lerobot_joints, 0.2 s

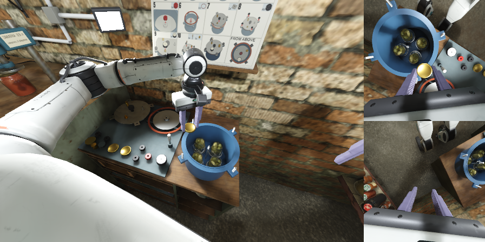R joints 111 60 -93 107 -75 101 -101, 421 -291 288, 0 0 -100, 51 86 0, 50. L joints 86 35 -81 98 88 -97 109, 468 148 180, -1 0 -100, -72 70 0, 51. Torso joints 317. Base. Head 25 46. Camera 143 34 567, 63 29 -72, 42 -91 0
{"right_j1.pos": 111.0, "right_j2.pos": 59.6, "right_j3.pos": -93.0, "right_j4.pos": 107.2, "right_j5.pos": -75.5, "right_j6.pos": 101.2, "right_j7.pos": -100.7, "right_grip.pos": 39, "left_j1.pos": 85.6, "left_j2.pos": 35.2, "left_j3.pos": -81.1, "left_j4.pos": 98.2, "left_j5.pos": 87.6, "left_j6.pos": -96.8, "left_j7.pos": 108.6, "left_grip.pos": 40, "t1.pos": 317.2, "forward.pos": 0.0, "left.pos": 0.0, "turn_left.pos": 0.0, "pan.pos": 25.0, "tilt.pos": 46.1}

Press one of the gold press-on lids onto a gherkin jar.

{"right_j1.pos": 111.1, "right_j2.pos": 59.5, "right_j3.pos": -92.9, "right_j4.pos": 107.0, "right_j5.pos": -75.3, "right_j6.pos": 101.4, "right_j7.pos": -100.7, "right_grip.pos": 39, "left_j1.pos": 83.7, "left_j2.pos": 28.1, "left_j3.pos": -83.2, "left_j4.pos": 93.4, "left_j5.pos": 85.0, "left_j6.pos": -93.6, "left_j7.pos": 105.2, "left_grip.pos": 30, "t1.pos": 315.2, "forward.pos": -0.1, "left.pos": 0.0, "turn_left.pos": 0.0, "pan.pos": 25.0, "tilt.pos": 46.1}
